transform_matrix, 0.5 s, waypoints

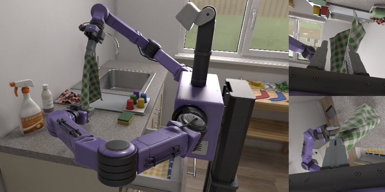R 545 -59 1291, 6 56 -82, -10 -82 -57, 2. L 501 91 1082, -2 -97 -25, 100 -2 0, 40. Base. Camera 93 903 1555, 18 -90 -41, -98 -21 4
right matrix: 0.993 -0.098 0.063 0.545 -0.117 -0.817 0.564 -0.059 -0.004 -0.568 -0.823 1.291; gripper: 0.002
left matrix: 0.004 1.000 -0.019 0.501 0.246 -0.019 -0.969 0.091 -0.969 -0.001 -0.246 1.082; gripper: 0.040
base: 0.000 0.000 0.000

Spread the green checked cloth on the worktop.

right matrix: 1.000 0.012 -0.006 0.545 0.013 -0.825 0.564 -0.058 0.002 -0.564 -0.825 1.291; gripper: 0.003
left matrix: 0.002 1.000 -0.019 0.502 0.226 -0.019 -0.974 0.087 -0.974 -0.002 -0.226 1.083
